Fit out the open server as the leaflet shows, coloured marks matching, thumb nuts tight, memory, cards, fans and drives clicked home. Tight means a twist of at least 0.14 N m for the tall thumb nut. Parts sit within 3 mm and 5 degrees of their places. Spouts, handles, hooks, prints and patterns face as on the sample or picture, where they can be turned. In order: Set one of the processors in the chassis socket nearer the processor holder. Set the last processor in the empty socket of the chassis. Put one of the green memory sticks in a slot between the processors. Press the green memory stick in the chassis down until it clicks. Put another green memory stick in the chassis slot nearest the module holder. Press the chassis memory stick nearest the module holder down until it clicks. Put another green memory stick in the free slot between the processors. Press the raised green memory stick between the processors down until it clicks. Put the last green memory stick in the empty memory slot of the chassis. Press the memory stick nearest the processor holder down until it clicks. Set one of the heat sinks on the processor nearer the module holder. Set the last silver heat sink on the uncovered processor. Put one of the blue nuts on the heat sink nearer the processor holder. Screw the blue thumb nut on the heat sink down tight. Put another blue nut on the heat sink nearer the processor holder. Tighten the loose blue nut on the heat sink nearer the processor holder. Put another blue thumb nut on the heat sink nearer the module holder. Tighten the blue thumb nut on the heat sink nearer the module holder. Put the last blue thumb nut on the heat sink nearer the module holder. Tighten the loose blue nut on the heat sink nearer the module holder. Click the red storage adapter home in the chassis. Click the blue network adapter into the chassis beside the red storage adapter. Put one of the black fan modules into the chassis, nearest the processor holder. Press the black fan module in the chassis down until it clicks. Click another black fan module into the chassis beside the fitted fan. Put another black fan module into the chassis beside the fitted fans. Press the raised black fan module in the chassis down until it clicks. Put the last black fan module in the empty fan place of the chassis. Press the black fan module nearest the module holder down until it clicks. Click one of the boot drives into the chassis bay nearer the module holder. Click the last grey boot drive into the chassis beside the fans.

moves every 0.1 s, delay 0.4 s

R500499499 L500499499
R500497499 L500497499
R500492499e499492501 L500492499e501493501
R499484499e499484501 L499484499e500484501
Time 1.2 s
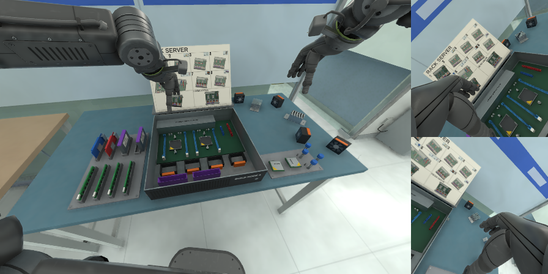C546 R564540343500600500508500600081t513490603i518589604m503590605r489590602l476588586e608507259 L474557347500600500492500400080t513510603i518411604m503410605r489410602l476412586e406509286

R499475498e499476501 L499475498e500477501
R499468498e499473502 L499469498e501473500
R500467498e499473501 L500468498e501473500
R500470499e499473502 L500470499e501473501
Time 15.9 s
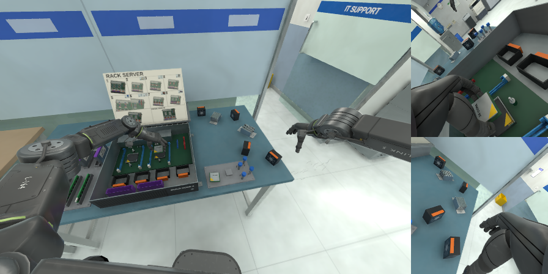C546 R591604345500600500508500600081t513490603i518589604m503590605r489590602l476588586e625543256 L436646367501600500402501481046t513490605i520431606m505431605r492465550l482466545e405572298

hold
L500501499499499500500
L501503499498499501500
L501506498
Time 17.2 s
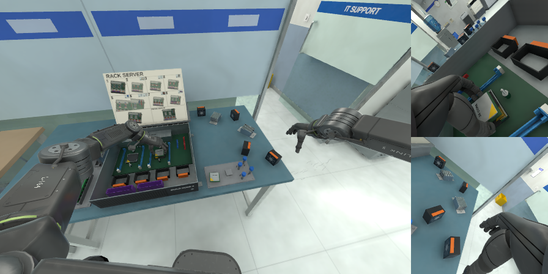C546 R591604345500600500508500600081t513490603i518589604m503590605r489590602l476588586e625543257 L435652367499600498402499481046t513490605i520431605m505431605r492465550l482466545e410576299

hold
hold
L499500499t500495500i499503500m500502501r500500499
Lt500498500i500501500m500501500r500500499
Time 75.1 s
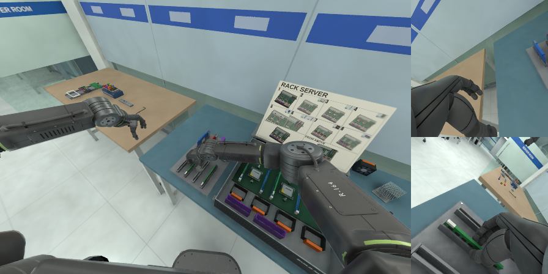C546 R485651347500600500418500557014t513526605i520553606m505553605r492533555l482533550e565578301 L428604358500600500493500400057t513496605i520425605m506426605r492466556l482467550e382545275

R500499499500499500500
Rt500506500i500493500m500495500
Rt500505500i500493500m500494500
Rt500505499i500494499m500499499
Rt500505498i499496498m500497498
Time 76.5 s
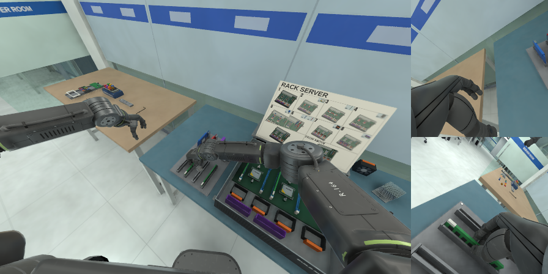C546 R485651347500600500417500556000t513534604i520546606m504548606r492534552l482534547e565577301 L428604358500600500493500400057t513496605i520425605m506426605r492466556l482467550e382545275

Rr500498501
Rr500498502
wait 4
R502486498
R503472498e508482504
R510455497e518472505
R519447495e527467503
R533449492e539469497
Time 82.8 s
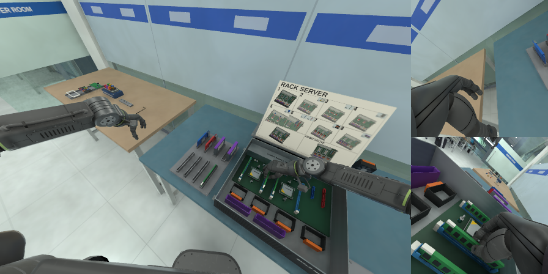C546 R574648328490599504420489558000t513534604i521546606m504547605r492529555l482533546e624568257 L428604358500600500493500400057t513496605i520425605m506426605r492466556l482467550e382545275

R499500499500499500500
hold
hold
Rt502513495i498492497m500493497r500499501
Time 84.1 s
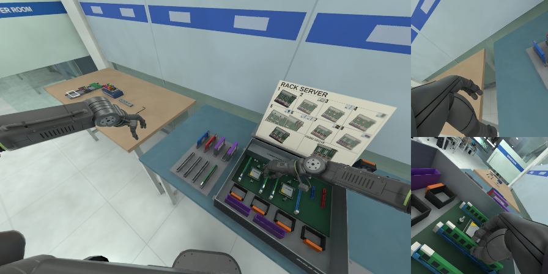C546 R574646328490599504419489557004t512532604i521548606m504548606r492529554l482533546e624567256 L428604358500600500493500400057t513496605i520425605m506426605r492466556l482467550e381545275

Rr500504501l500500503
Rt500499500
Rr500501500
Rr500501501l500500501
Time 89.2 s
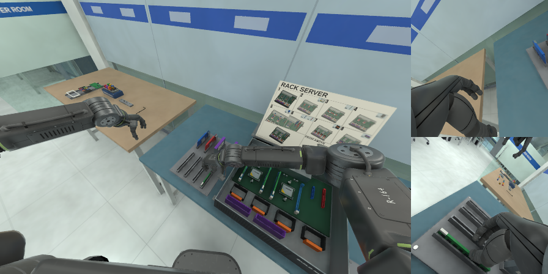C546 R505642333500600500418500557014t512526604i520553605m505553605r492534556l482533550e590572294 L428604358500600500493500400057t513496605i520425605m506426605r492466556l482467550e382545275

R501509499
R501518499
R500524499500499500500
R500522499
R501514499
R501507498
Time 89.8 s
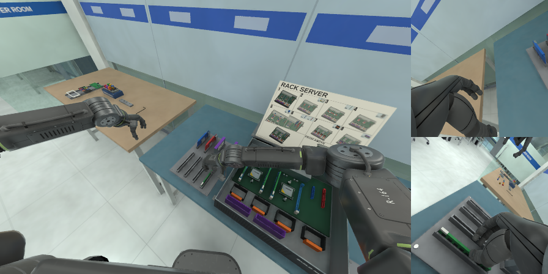C546 R505644333500600500418500557014t512526604i520553605m505553605r492534556l482533550e590572294 L428604358500600500493500400057t513496605i520425605m506426605r492466556l482467550e382545275

hold
hold
R501499499
Rt500502500i500498500m500497500
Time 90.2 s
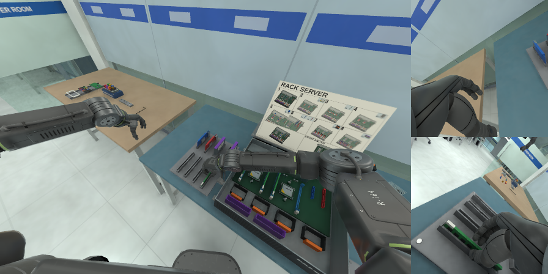C546 R505651333500600500417500556014t512526604i520553605m505553605r492534556l482533550e588576294 L428604358500600500493500400057t513496605i520425605m506426605r492466556l482467550e382545275

Rt500504500i500495500m500495500
R501499499500501501500m500495500
Rt500504500i500495500m500495500
Rt500504500i500495500m500495500
Rt500504500i500495500m500494500
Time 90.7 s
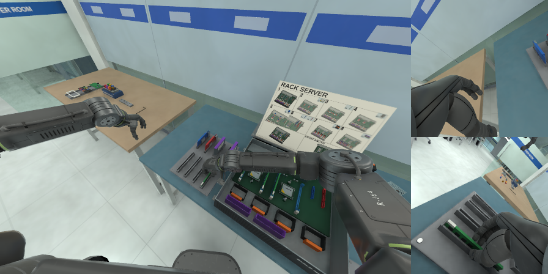C546 R505651333500600500417500556012t512527604i520552605m505551605r492534556l482533550e588577294 L428604358500600500493500400057t513496605i520425605m506426605r492466556l482467550e382545275

Rt500501500m500499499
Rt501508497i499497498m499496497r500500499l500500499
Rt502516494i498494497m499493496r500500497l500500498
Rt503520491i498492496m499491495l501500498
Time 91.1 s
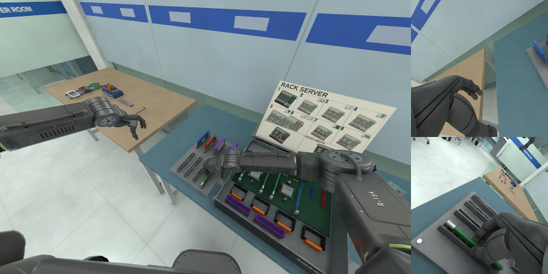C546 R505651333499600500418500557003t512531605i520546606m506546606r492534556l482533550e588577294 L428604358500600500493500400057t513496605i520425605m506426605r492466556l482467550e382545275

Rr500500497l501500498
Ri498491496m499490495l501500498
Rt502518493r500497500
hold
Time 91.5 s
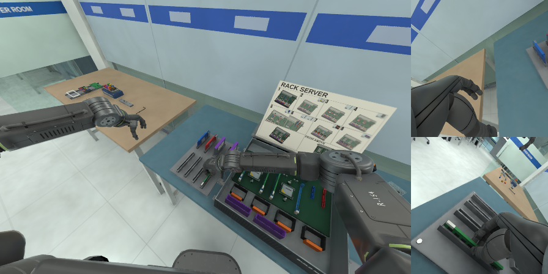C546 R505651333499600500418500557000t512532604i520545605m505545605r492534554l482533549e588577293 L428604358500600500493500400057t513496605i520425605m506426605r492466556l482467550e382545275

hold
Rr500498501
hold
Rr500498502
hold
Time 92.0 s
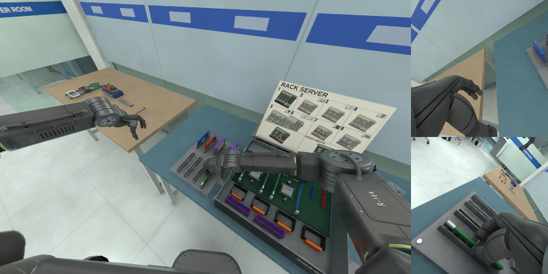C546 R505651333499600500418500557000t512532604i520545605m504545605r492531553l483533546e588577293 L428604358500600500493500400057t513496605i520425605m506426605r492466556l482467550e382545275

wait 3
R501487498
R503474497
R509459491501497500500
R516451483500494500500e525466495
R522449476500492500500e529462491
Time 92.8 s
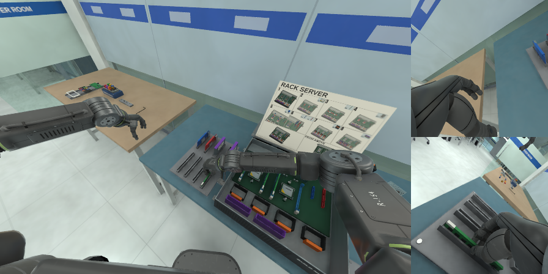C546 R505651333499600500418500557000t512532604i520545605m504545605r492528555l483533546e588577293 L428604358500600500493500400057t513496605i520425605m506426605r492466556l482467550e382545275

R524452474500491500500
R522460476500492500500
R518469481499494500500
R511481488499496500500
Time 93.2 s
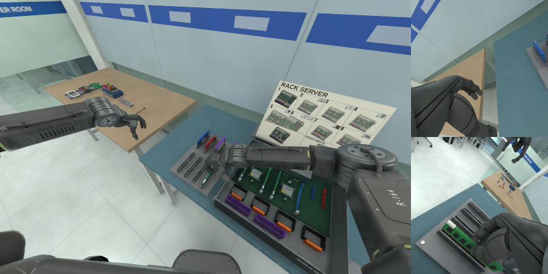C546 R508637330499600501416499554000t512532604i520545605m504545605r492528555l483533546e593570293 L428604358500600500493500400057t513496605i520425605m506426605r492466556l482467550e382545275

hold
hold
hold
hold
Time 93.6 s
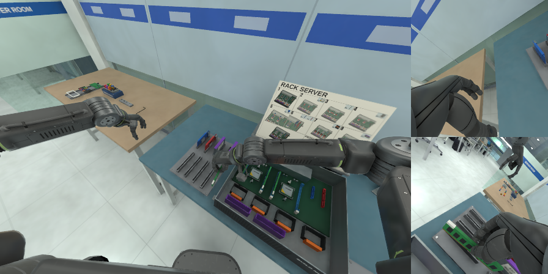C546 R515624323499600501411499546000t512532604i520545605m504545605r492528555l483533546e603560288 L428604358500600500493500400057t513496605i520425605m506426605r492466556l482467550e382545275

hold
B502493495
B506481486
R503500499500500500500 B510467476
B513455468
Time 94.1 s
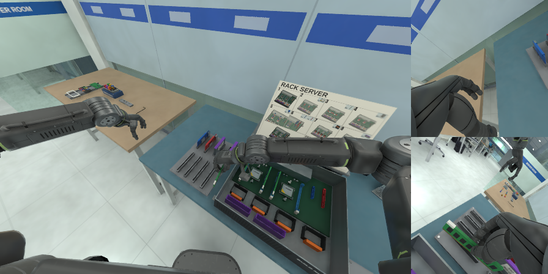C546 R516623322499600500411499545000t512532604i520545605m504545605r492528555l483533546e604558287 L428604358500600500493500400057t513496605i520425605m506426605r492466556l482467550e382545275

B516446462
B517440458
B517439456
B516441457
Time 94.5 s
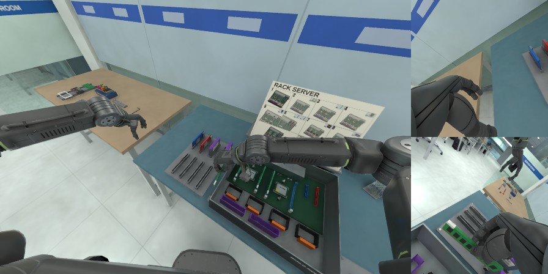C546 R517622322500600500411500545000t512532604i520545605m504545605r492528555l483533546e608558287 L429604359501600501493501400057t513496605i520425605m506426605r492466556l482467550e385545276

B515446461
R499499498 B513454467
B510466475
B507479484
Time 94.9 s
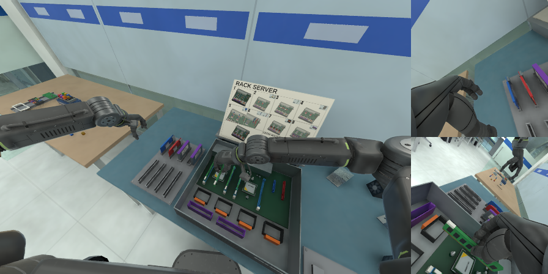C546 R516623322500600500411500545000t512532604i520545605m504545605r492528555l483533546e604558286 L428604358500600500493500400057t513496605i520425605m506426605r492466556l482467550e381545274

hold
hold
hold
hold
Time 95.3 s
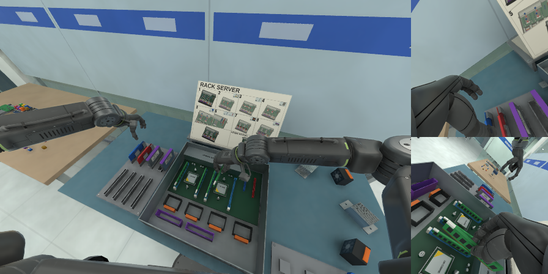C546 R515623322499600500411499545000t512532604i520545605m504545605r492528555l483533546e602558287 L427604358500600500493500400057t513496605i520425605m506426605r492466556l482467550e380545274

hold
hold
hold
hold
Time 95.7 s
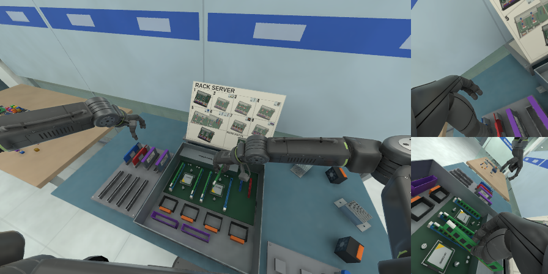C546 R516623322500600500411500545000t512532604i520545605m504545605r492528555l483533546e605558287 L428604358500600500493501400057t513496605i520425605m506426605r492466556l482467550e382545275

hold
hold
hold
R506506495500498500500
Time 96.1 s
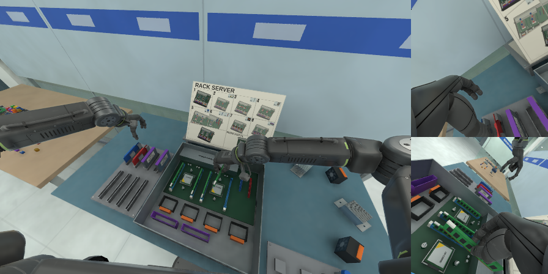C546 R516623322500600500411500545000t512532604i520545605m504545605r492528555l483533546e604558287 L428604358500600500493500400057t513496605i520425605m506426605r492466556l482467550e381545275

R511514489500496500500
R517525483500494500500
R521531479500493500500
R522535477500493500500
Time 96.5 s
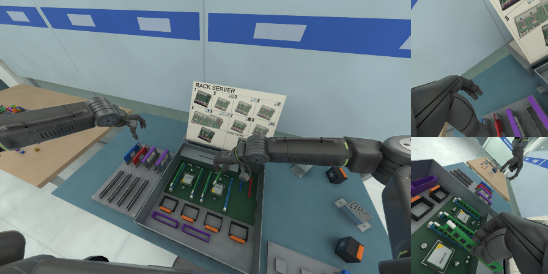C546 R516623322500600500411500545000t512532604i520545605m504545605r492528555l483533546e604558287 L428604358500600500493500400057t513496605i520425605m506426605r492466556l482467550e382545275

R521534479500493500500
R515531484500494500500
R510525491
R504516495
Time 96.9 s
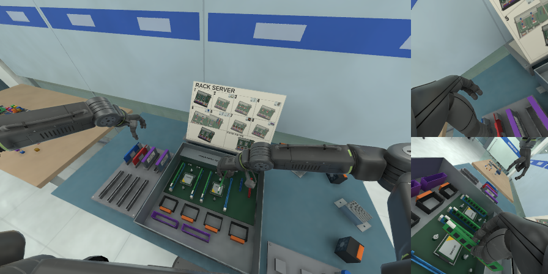C546 R520630318500600500408500540000t512532604i520545605m504545605r492528555l483533546e608561284 L428604358500600500493500400057t513496605i520425605m506426605r492466556l482467550e382545275

hold
hold
hold
hold
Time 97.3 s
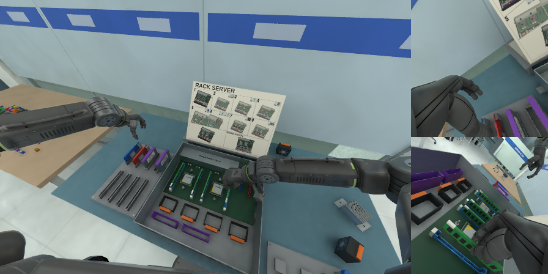C546 R526641312500600500406500533000t512532604i520545605m504545605r492528555l483533546e610565280 L428604358500600500493500400057t513496605i520425605m506426605r492466556l482467550e382545275

R500501499
R499503499501499501500
R499505499
R500506499
R501507499
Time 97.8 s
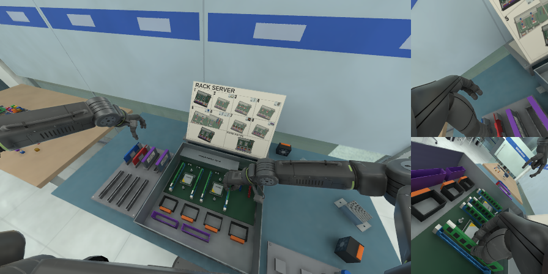C546 R526643312500600500406500533000t512532604i520545605m504545605r492528555l483533546e610566279 L428604358500600500493500400057t513496605i520425605m506426605r492466556l482467550e382545275

R501507499
R500507499
R500507499
hold
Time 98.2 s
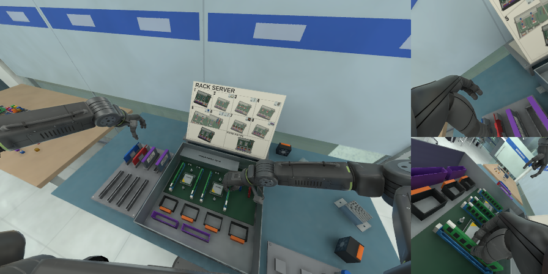C546 R526645312499600501405499532000t512532604i520545605m504545605r492528555l483533546e610567279 L428604358500600500493500400057t513496605i520425605m506426605r492466556l482467550e382545275

hold
hold
hold
hold
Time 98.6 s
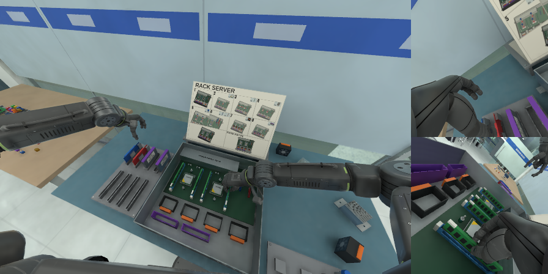C546 R526647312499600501405498532000t512532604i520544605m504545605r492528555l483533546e610569280 L428604358500600500493500400057t513496605i520425605m506426605r492466556l482467550e382545275

R501500499t501510497i499496498m500495498
R501498499t499500500i500499500m500499500
R501496499t500499500i500501500m500501500
R500494499t500499500i500502500m500502500e500494502
R501490498t500499499m500502499
R503488497t500498500i500503500m500503500
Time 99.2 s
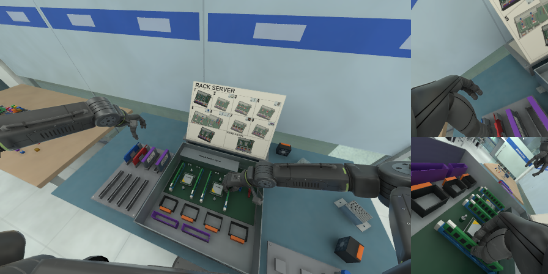C546 R526647312499600501405499532000t512532604i520545605m504545605r492528555l483533546e609569280 L428604358500600500493500400057t513496605i520425605m506426605r492466556l482467550e382545275

R507489497500500499500t500497500i500503500m500503500
R510493496499500499500i500503500m500504500r500502500l500500502
R508497496t501499500i500503500m501503500r500504500
Rl499500503
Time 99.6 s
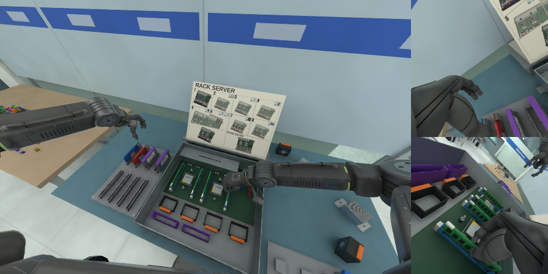C546 R526646312499600501405499532005t512530605i520547605m504547605r492528555l483533546e610568280 L428604358500600500493500400057t513496605i520425605m506426605r492466556l482467550e382545275

Rr500501500
Rr499501500
Rr499502500
hold
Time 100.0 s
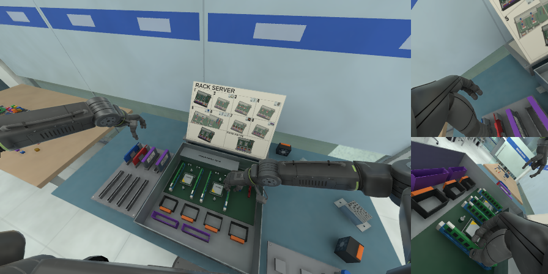C546 R529643311500600500405500532011t512527605i520550605m504551605r492530555l483533548e612565278 L428604358500600500493500400057t513496605i520425605m506426605r492466556l482467550e382545275

R501501499500501499500
R501503499
R501504499
R500505499
R500505499
